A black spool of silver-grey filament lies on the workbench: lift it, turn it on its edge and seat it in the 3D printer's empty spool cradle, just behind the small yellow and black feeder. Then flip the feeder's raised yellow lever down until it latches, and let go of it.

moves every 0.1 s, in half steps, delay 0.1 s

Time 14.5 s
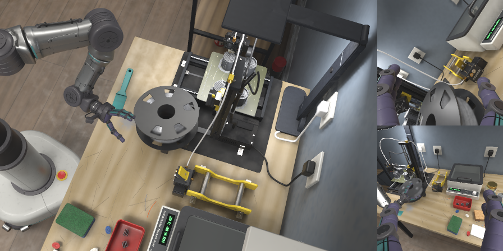C568 R388679303593536506506502400083t500450596i508549597m492549597e293664291 L468754352582502443471588462083t500548596i508452597m492452597e457707393

L492530521508496490500e505530463
L492530521508494490500e498534481
L494530520508492490500e494534496
L494530516509490491500e489536510
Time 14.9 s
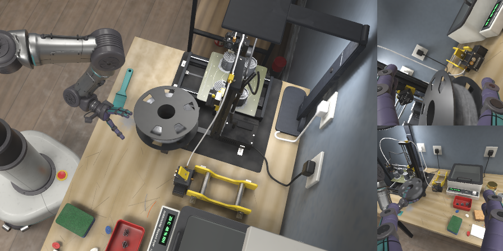C568 R388679303593536506506502400083t500450596i508549597m492549597e293663291 L466760356584499445478591466083t500550596i508451597m492450597e457712387

L497528512511488490500e486534517
L501528511510486489500e484534518
L502528508510484489500e482536517
L503528505509482491500e480536514
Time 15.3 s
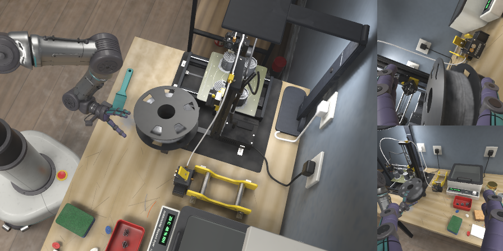C568 R388679303593536506506502400083t500450596i508549597m492549597e293664291 L466766359588496452488595471083t500550596i508451597m492450597e454720390

L504526505509480491500e480536509
L505526502510480489500e478538506
L505526502510480489500e478538504
L505528502508478490500e477538502
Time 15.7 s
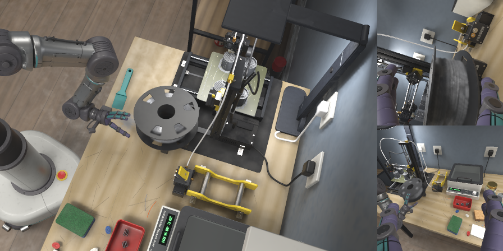C568 R388679303593536506506502400083t500450596i508549597m492549597e293663291 L467773360594492466501598478083t500550596i508451597m492450597e449730392

L505528502508478490500e475538498
L504520500507484492500e479528497
hold
L500502500502498499500
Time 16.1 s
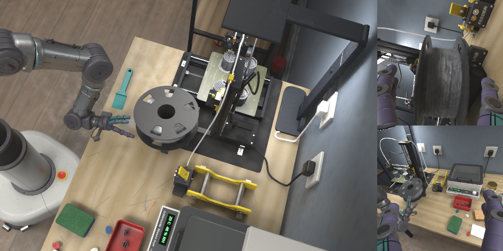C568 R388679303593536506506502400083t500450596i508549597m492549597e293663291 L468778361597487478509598484083t500550596i508451597m492450597e445735392

hold
hold
L512498503t500496500i500504500m500504500
L527498505t500495501i500503501m500503501
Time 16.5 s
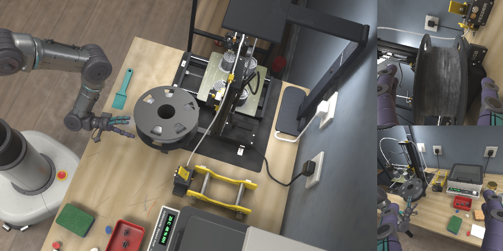C568 R388679303593536506506502400083t500450596i508549597m492549597e293663291 L468778361597487479510598485083t500550596i508451597m492450597e445736392

L534498506t500486504i500511503m500511503
L533498505t500500499i500502499m500501499
L531498505t500498500i500502500m500501500
L529498506t500487501i500509502m500509502
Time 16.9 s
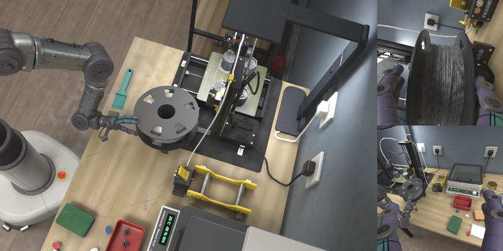C568 R388679303593536506506502400083t500450596i508549597m492549597e293663291 L475778362597487479510598485073t500543598i508458598m492458598e446733392

L520498504t500471500i500522502m500522502
Lt500472499i500522501m500522501
Lt500484499i500511500m500512500
Lt500495500i500502500m500499500
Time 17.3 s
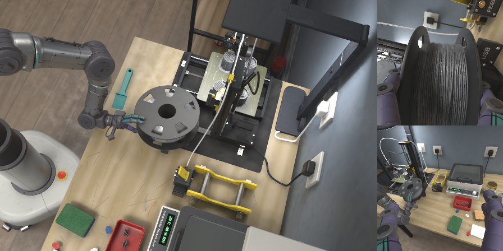C568 R388679303593536506506502400083t500450596i508549597m492549597e293663291 L478777363597487479510598485062t500538598i508464599m492464599e447732393

Lt500494500
Lt500482500i500511500m500508501
Lt500469496i500521499m500521500
Li500522499
Lt500466493i500525497m500523498
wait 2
Lt500468493m500522498
hold
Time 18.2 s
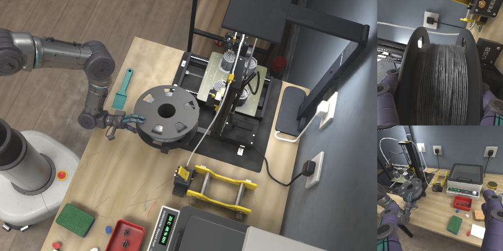C568 R388679303593536506506502400083t500450596i508549597m492549597e293663291 L478777363597487479510598485061t500537597i508464598m492464598e447732393

L500496500
L498478496506504504500
L496456495512506508500
L493444494517506508500
L494442492515506509500i500522498m500517499
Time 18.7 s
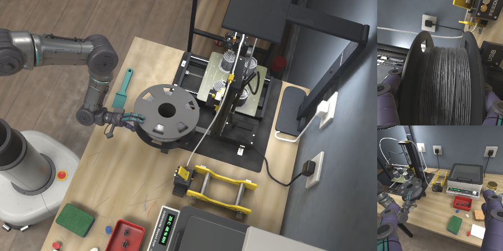C568 R388679303593536506506502400083t500450596i508549597m492549597e293663291 L478772362597493476505599490062t500540596i508466598m492467598e449727394

L496436486510504511500
L498434481503498516500
L499434474496492520500
L499436470489490523500
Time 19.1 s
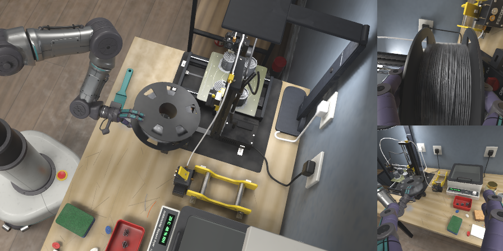C568 R388679303593536506506502400083t500450596i508549597m492549597e293663291 L477759359597507475492599494062t500540596i508466598m492467598e453714398

L500438467485488525500
L503440463483486525500
L505444463480484524500
L505450463480484524500
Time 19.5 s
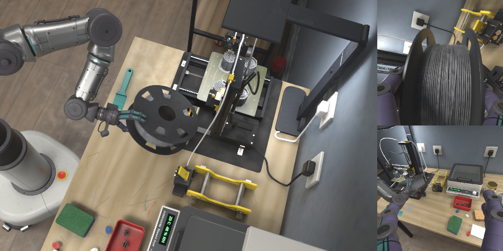C568 R388679303593536506506502400083t500450596i508549597m492549597e293663291 L478747352595524483472594480062t500540596i508466598m492467598e454705400

L505454463480484524500
L507454462480482523500
L509456463480482523500
L510458465479482521500
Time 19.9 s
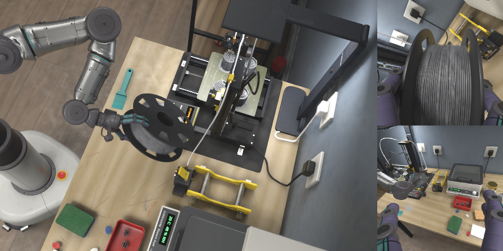C568 R388679303593536506506502400083t500450596i508549597m492549597e293663291 L479737343590543490457580459062t500540596i508466598m492467598e455702398

L512462468476484520500t500464495i500520498
L513466472476484520500
L515468475475482518500
L518470476474482516500
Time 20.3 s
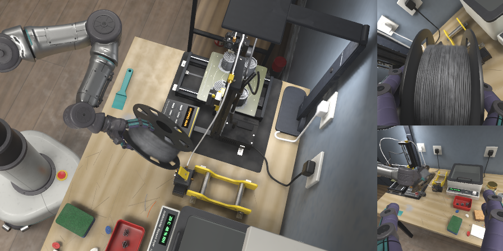C568 R388679303593536506506502400083t500450596i508549597m492549597e293663291 L482731337584554492452565442062t500539596i508465598m492466598e456703396

L521472479473482517500
L521474479473484517500
L527474481471484513500t500465494i500522497
L532478483469484510500
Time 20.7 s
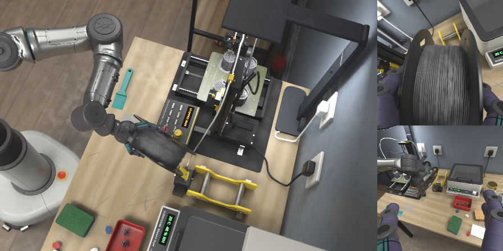C568 R388679303593536506506502400083t500450596i508549597m492549597e293663291 L487727332577563489453544424062t500538596i508464598m492465598e457703393

L540480486468484508500
L547484487467484504500
L553486486470484501500
L558488487472486497500t500465494i500524498m500520499
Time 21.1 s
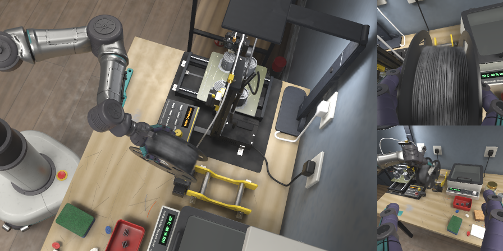C568 R388679303593536506506502400083t500450596i508549597m492549597e293663291 L498723329575564482462519409062t500537596i508464597m492464598e458703391

L564492486476490491500
L568496484480492490500
L568502484485494487500
L563506484490496487500
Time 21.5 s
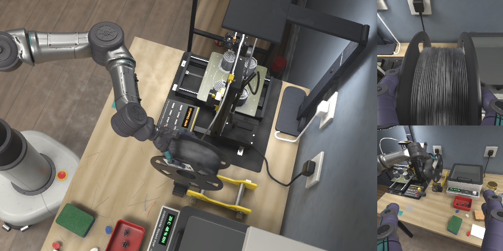C568 R388679303593536506506502400083t500450596i508549597m492549597e293663291 L511723325579558478469508405062t500536597i508463597m492464597e458704388

L555514486493498490500
L547520487496500491500
L540524490498500492500t500467494i500526498m500522499
L535528490497500495500
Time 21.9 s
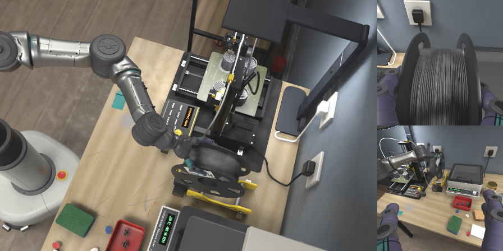C568 R388679303593536506506502400083t500450596i508549597m492549597e293663291 L524728322583551477471506405062t500536597i508463597m492463597e459708379

L533528491498500496500
L535528490498500496500
L535526490497500495500
L531526490
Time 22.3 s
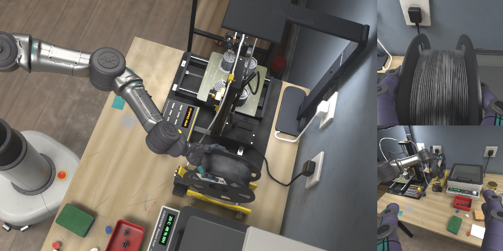C568 R388679303593536506506502400083t500450596i508549597m492549597e293663291 L531734320584549477471505405062t500536597i508463597m492464597e458711374

L517514494
hold
L498496501
L499496503
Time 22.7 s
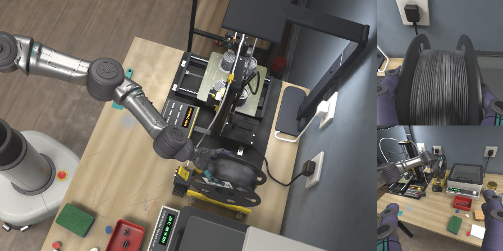C568 R388679303593536506506502400083t500450596i508549597m492549597e293663291 L534737319584548476471505405062t500536597i508463597m492464597e458712367

L498496501499500498500
L498494501
hold
hold
hold
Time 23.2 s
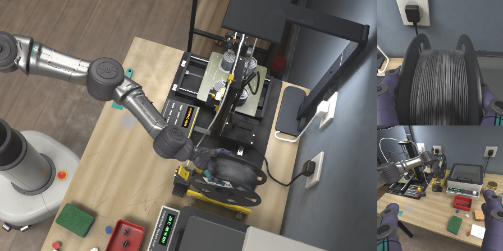C568 R388679303593536506506502400083t500450596i508549597m492549597e293663291 L534737319585548476471505405062t500536597i508463597m492464597e458712367

L498494501
hold
L498494501
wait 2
L497506499505498496500
L496518500509496496500
L496524502507496497500
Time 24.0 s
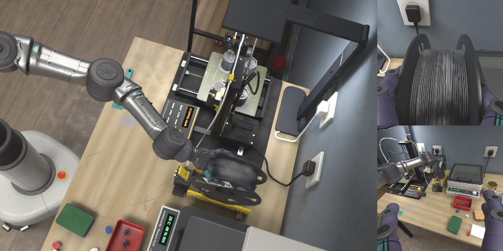C568 R388679303593536506506502400083t500450596i508549597m492549597e293663291 L534739319586547479472509404062t500536597i508463597m492464597e457713366

L498522501
L498520501
L498518501
L498518501
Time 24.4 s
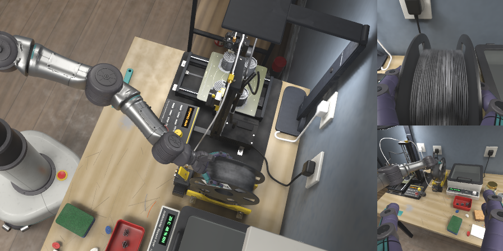C568 R388679303593536506506502400083t500450596i508549597m492549597e293663291 L534744319586547481473510404062t500536597i508463597m492464597e456715365

L497516499
L498508501
hold
hold
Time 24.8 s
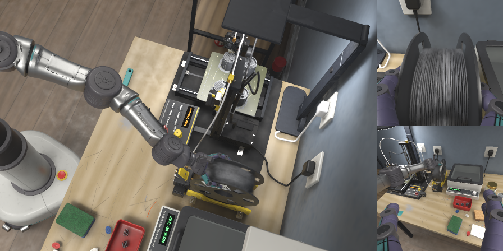C568 R388679303593536506506502400083t500450596i508549597m492549597e293663291 L534747319586547480473510404062t500536597i508463597m492464597e456716364

hold
L500502500500500500500t500483499i500513500m500511500
Lt500500501i500500501m500500501
L497500499t500501500i500499500m500499500
L497498499
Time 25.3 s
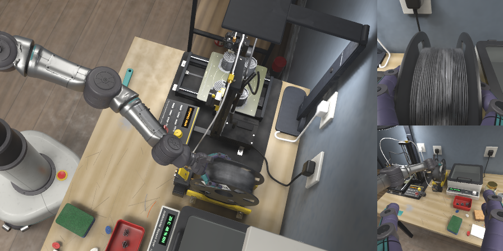C568 R388679303593536506506502400083t500450596i508549597m492549597e293663291 L534747319586547481473510404066t500538597i508460597m492461597e456716364

L498498501t500501500i500501500
L495496503t500501500i500499500m500500501
L481488507t500505500i500495501m500496501
L467482509t500509499i500491500m500491500
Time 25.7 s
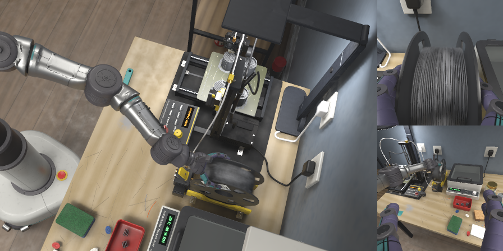C568 R388679303593536506506502400083t500450596i508549597m492549597e293663291 L533747320586547480473510404068t500539597i508460597m492461597e456716365

L459480512t500507499
L459480512i500497499m500496499
L475486507t500501500i500501500m500501500
Li500502499
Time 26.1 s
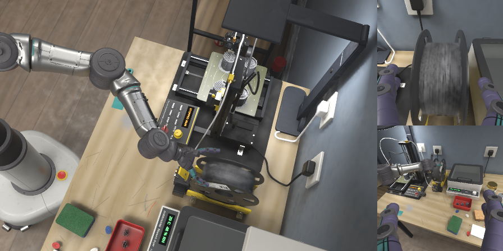C568 R388679303593536506506502400083t500450596i508549597m492549597e293663291 L525743322586547481473510404083t500546596i508452597m492453597e458714376

L498500501
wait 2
Lm500500499
hold
L502500499
hold
